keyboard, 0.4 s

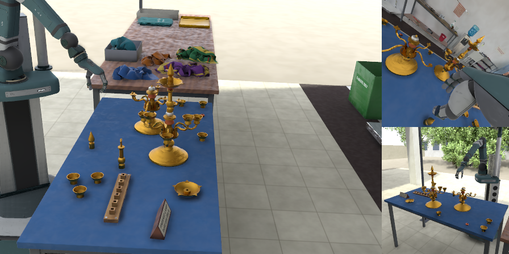R -398 670 1812, 1 100 0, 94 -1 -34, 46, tips 15 16 124, 21 77 125, 4 77 125. Base. Camera 931, 2 42 91, 100 -4 0

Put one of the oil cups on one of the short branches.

> x1 B 13 1 5.4
